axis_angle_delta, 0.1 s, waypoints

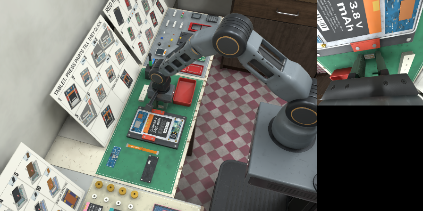R 546 -66 14, 0 0 -100, 100 1 0, 29. Base. Camera 294 742 1121, 19 -57 -80, -96 -29 -1

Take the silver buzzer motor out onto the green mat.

position: -0.2 0.0 1.4; rotation: 0.11 0.18 0.98 0.4
base: 0.0 0.0 0.0
